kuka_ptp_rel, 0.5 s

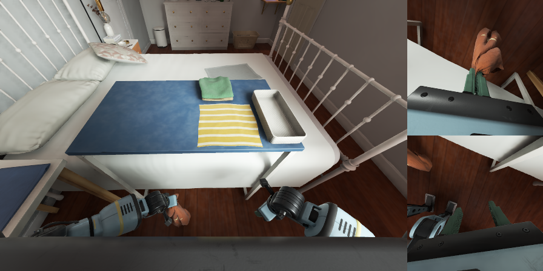R joints 33 47 -42 118 -150 80 16, 332 -262 564, 9 1 -100, 55 -83 4, 60. L joints 53 31 -75 78 -150 44 -109, 384 171 408, 18 -17 -97, -21 96 -21, 4. Torso joints 338. Base. Head 0 52. Camera 212 0 1232, 62 0 -78, 0 -100 0

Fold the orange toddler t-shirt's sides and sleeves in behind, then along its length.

R: PTP_REL {A1 0.60, A2 4.83, A3 0.94, A4 7.34, A5 2.41, A6 -1.29, A7 -4.79}
L: PTP_REL {A1 1.77, A2 1.59, A3 2.78, A4 13.44, A5 1.02, A6 16.21, A7 9.72}
L: GRIP(4.1)
